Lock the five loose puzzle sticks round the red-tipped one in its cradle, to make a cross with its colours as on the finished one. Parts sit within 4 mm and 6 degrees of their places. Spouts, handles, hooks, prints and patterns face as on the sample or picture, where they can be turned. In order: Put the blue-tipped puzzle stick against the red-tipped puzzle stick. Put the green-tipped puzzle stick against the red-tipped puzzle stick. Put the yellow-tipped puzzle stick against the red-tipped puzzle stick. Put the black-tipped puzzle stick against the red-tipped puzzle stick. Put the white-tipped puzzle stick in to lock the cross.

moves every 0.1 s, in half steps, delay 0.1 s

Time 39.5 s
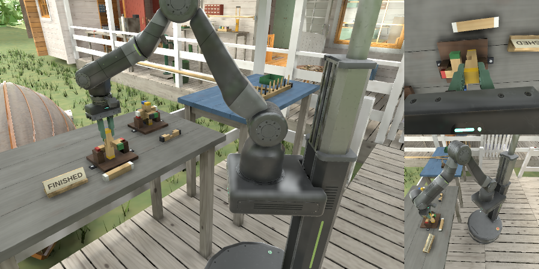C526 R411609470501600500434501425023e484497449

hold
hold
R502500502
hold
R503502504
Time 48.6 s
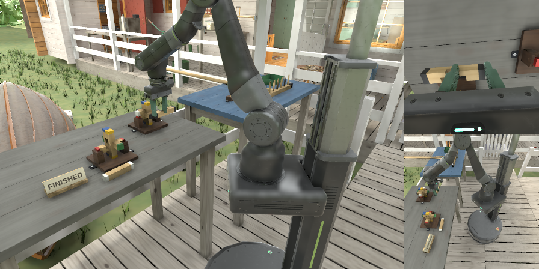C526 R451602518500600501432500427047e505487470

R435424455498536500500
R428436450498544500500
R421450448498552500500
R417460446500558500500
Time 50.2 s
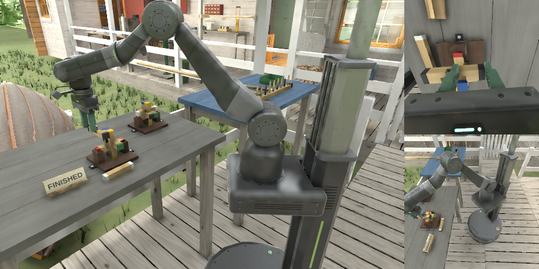C526 R392607478501600500425500566047e473507453

R510540508
R505512505
hold
hold
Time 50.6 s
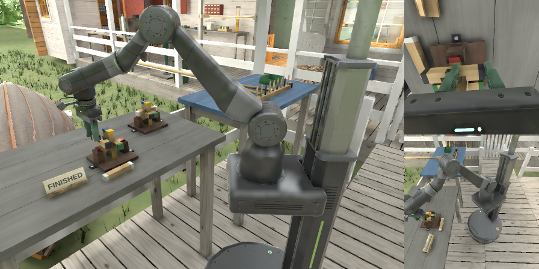C526 R392615479500600500426500567047e470510454

hold
hold
hold
R502496502
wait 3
R505504505
R510508510
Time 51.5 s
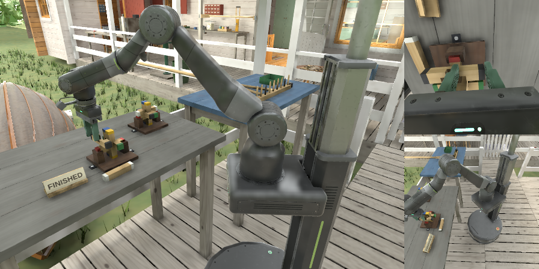C526 R392615479500600500426500567047e470510454

R512506512
R512502512
R512500512
R512500512
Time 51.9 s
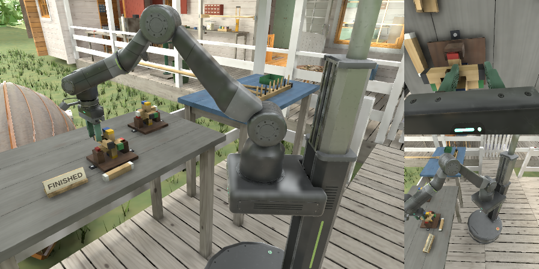C526 R394616482500600500425500567047e470510455

R512500510
R510502508
R505504505
R503508504
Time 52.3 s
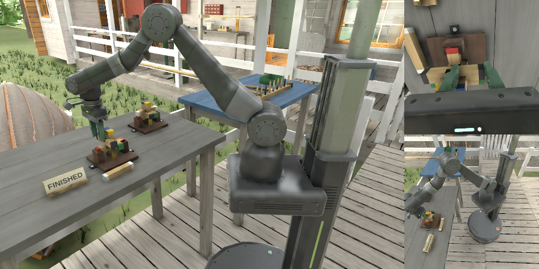C526 R396616484500600500425500567047e471509456

R502512502
R502514502
R502514502
R502512502
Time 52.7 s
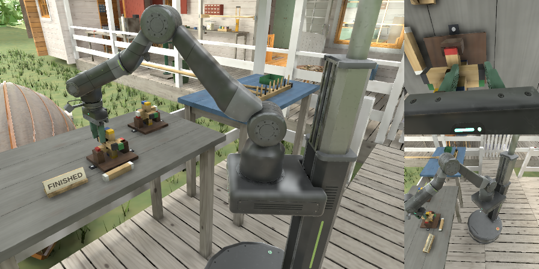C526 R396619484500600500426500567047e470510456

R502508502
hold
hold
R502500502500500500513
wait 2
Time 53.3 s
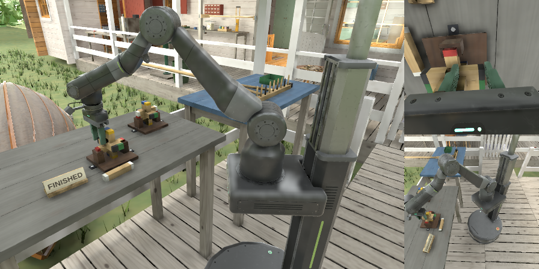C526 R396621484500600500426500567047e469511457

hold
hold
hold
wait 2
R497480496498500500485
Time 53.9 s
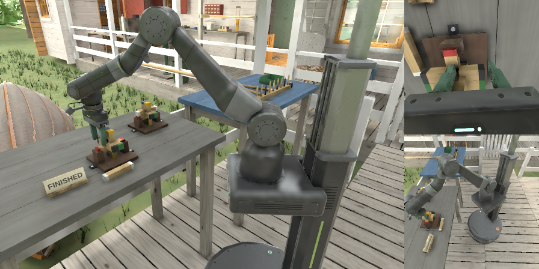C526 R396621484500600500426500567060e469511457

R496458489
R498444466500498500500
R503444438500496500500
R525464416500496500500
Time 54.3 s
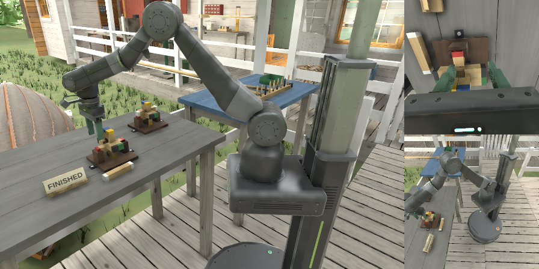C526 R395612478500600500425500566060e472508454

R550492407500496500500
R562520409
R566540416500498500500
R558560430
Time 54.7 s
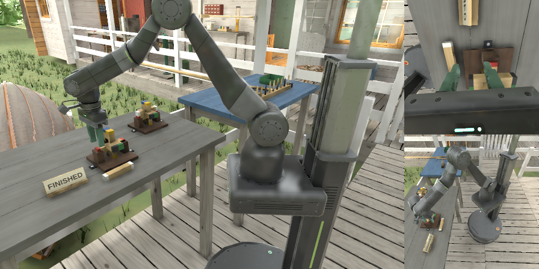C526 R406612458500600500423500564045e480500444

R547574444
R530578466
R515566485
R506538497
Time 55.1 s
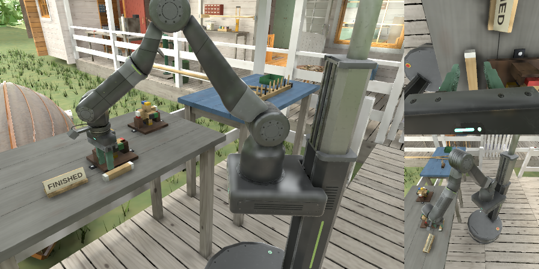C526 R415628447500600500423500564045e479501438

hold
hold
hold
R503506504
R503514506
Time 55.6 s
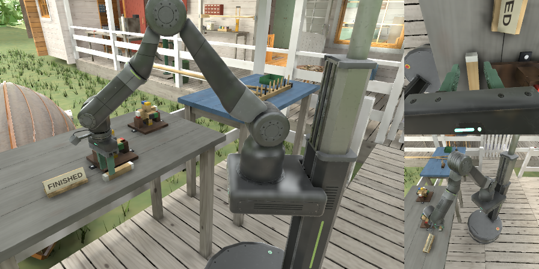C526 R415631447500600500423500564045e476503437

R503522504
R502526502
R502526502500502500500
R502520502
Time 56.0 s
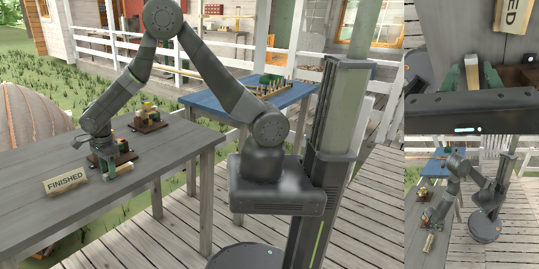C526 R415636447500600500423500564045e474506437

R500510502
hold
hold
R502498502500500500460
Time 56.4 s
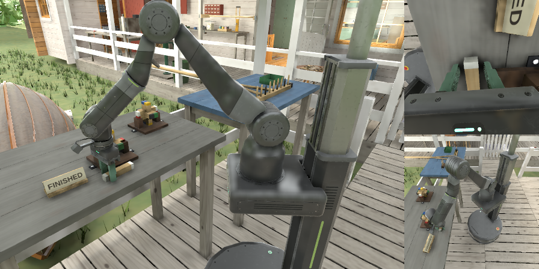C526 R415639448500600500424500564045e472507437

R502498502500500500460
R502500502498500500460
hold
R500498502500500500472
hold
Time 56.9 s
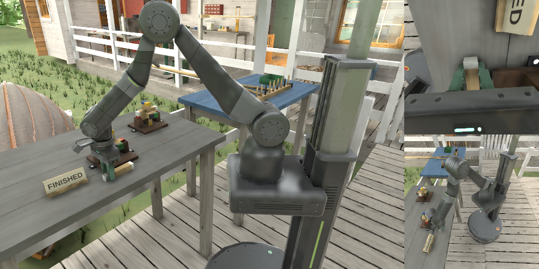C526 R415639448500600500424500565023e472507437

hold
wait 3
R500466502
R498428502
R491402504
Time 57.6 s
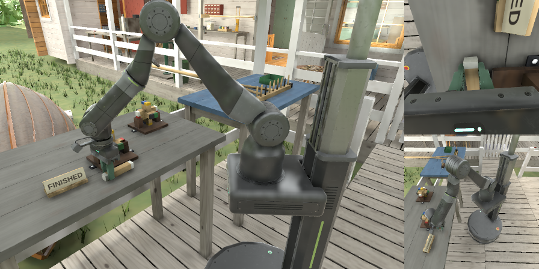C526 R415636448500600500424500564022e474506437

R477394506
R457394510
R439406513
R418432519500502500500
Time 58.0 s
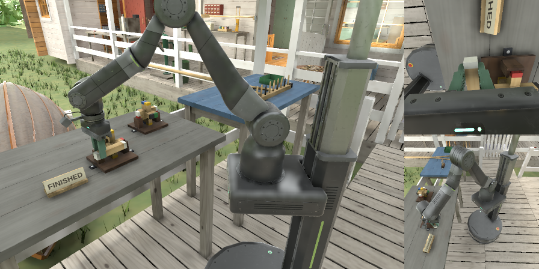C526 R409613449500600500424500565022e482498439

R405462524
R410508529500502500500
R427548532
R462568527500502502500
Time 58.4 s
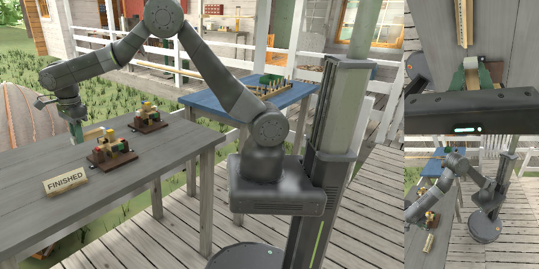C526 R390605453501600500425501566022e473507441

R493564520500504502500
R506538511
hold
hold
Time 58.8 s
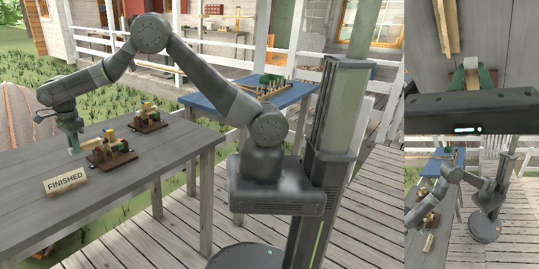C526 R385618457500600500426500567022e465515443

hold
R504502501
R505504505
R507506507
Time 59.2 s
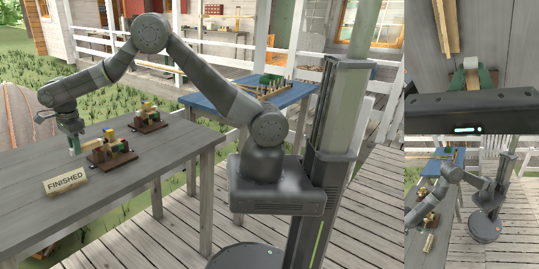C526 R385618457500600500426500567022e465515443

R509506506
R510504508
R510500510
R510500510
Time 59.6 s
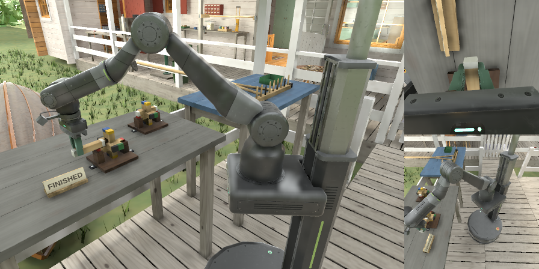C526 R386620459500600500426500567022e466515443

R508500511
R508498511
R510498510
R512498510
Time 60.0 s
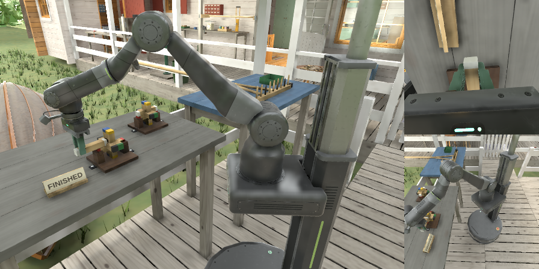C526 R388620461500600500426500567022e466514444

R510500510
R510500510
R510498510
R510498510
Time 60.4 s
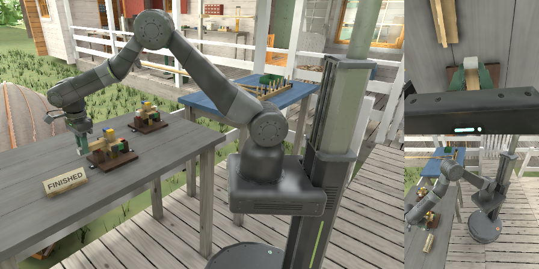C526 R390620463500600500426500567022e467513445

R510498510
R510498510
R510498510
R510498510
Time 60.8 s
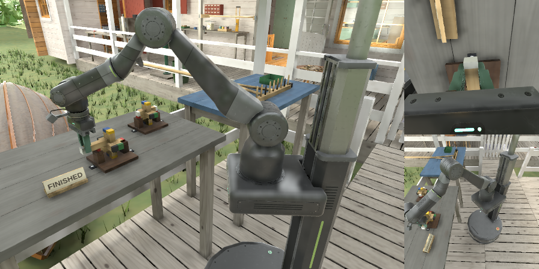C526 R391620464500600500426500567022e468512446

R510498510
R510498510
R510498510
R510498510
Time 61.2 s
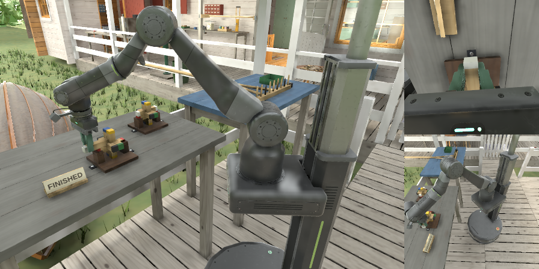C526 R393620466500600500426500567022e469511447

R510498510
R510498510
R510498510
R510498510
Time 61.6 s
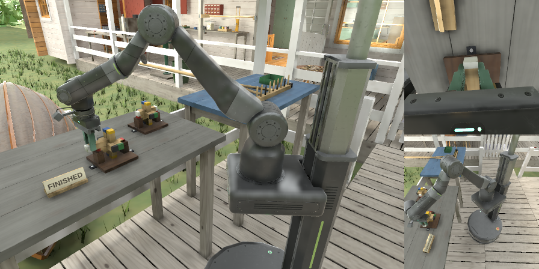C526 R395620468500600500426500567022e470510448

R510498510
R510498510
R510498512
R510498512
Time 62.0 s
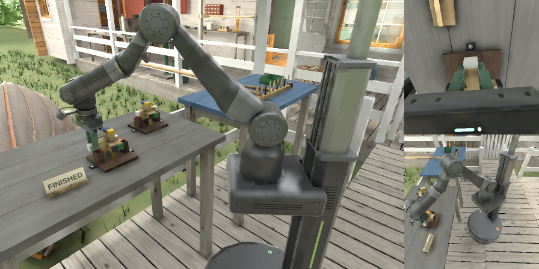C526 R396620470500600500426500567022e470509449

R510498510
R510498510
R510498510
R510498510
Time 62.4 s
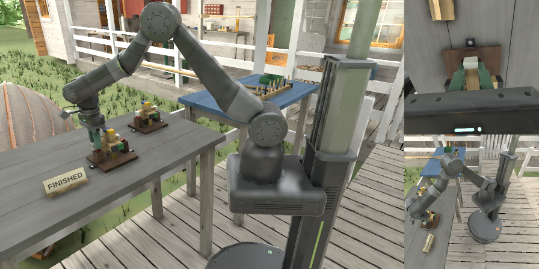C526 R398620472500600500426500567022e471508450

R510498510
R510498510
R510498510
R510498512
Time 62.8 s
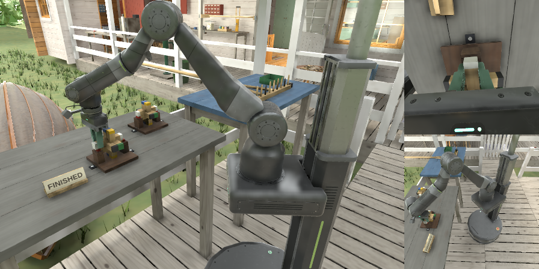C526 R399620473500600500426500567022e472507451

R510498510
hold
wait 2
R502498502500500500517
hold
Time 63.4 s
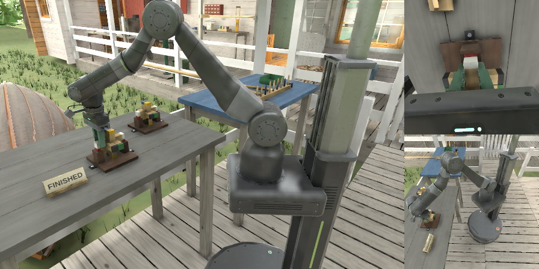C526 R401620475500600500426500567022e473507452

hold
hold
R502500502
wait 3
R502480502
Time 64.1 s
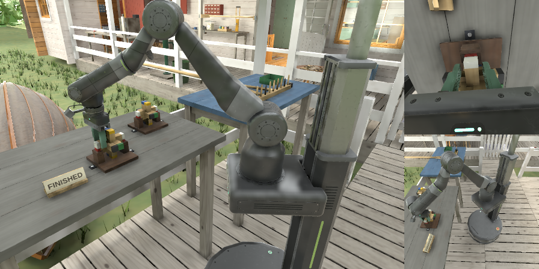C526 R401620475500600500426500567039e473507452

R502460502500500500521
R502442498
R500434492
R499424482
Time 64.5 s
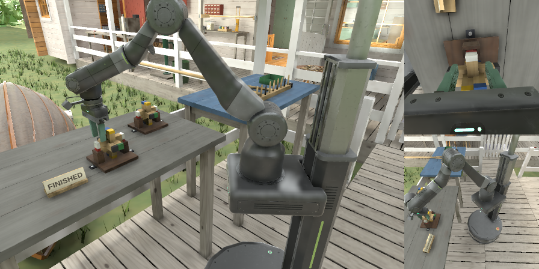C526 R401611474500600500426500567059e476504451

R497418472
R496426466
R496442468
R499468482
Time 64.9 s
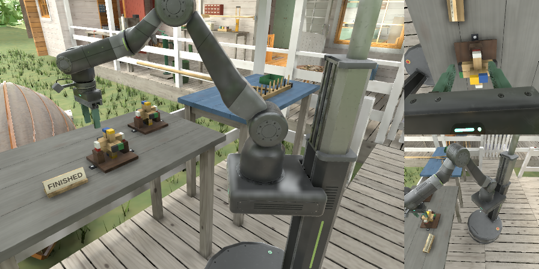C526 R400594468500600500426500567060e482498448

hold
hold
R502500502
hold
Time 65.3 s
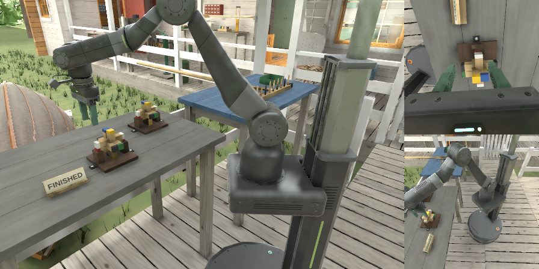C526 R399592466500600500426500567060e483497447

hold
hold
hold
hold
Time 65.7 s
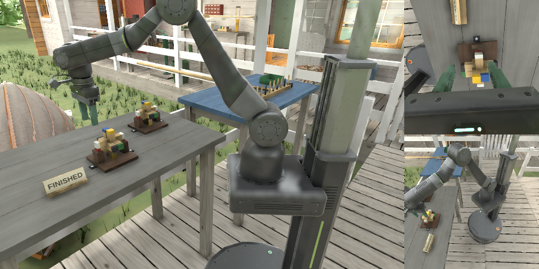C526 R399592466500600500426500567060e483497447

hold
hold
hold
hold
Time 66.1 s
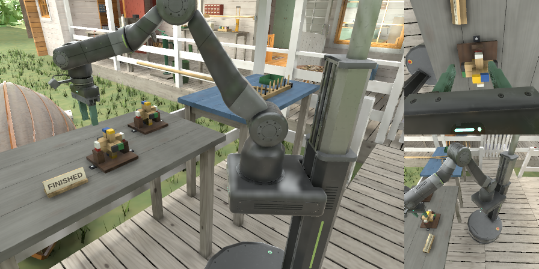C526 R399592466500600500426500567060e483497447

done
